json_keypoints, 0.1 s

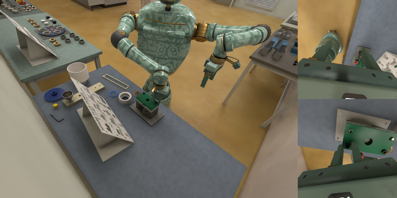R 482 56 142, 0 0 -100, -12 -99 0, 24. L 435 300 328, 0 0 -100, 86 -51 0, 81. Base. Camera 1089 104 792, -68 -11 -73, -23 97 7
{"right": {"points": [482.7, 55.4, 262.4, 485.1, 77.1, 142.5, 479.8, 33.9, 142.4]}, "left": {"points": [434.9, 299.8, 447.8, 478.2, 273.9, 327.7, 391.3, 326.1, 327.9]}, "base": [0.0, 0.0, 0.000]}

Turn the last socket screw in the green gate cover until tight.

{"right": {"points": [483.1, 55.1, 262.1, 474.7, 75.2, 142.2, 490.9, 34.9, 142.1]}, "left": {"points": [435.0, 299.9, 447.8, 478.3, 274.0, 327.7, 391.3, 326.2, 328.0]}}
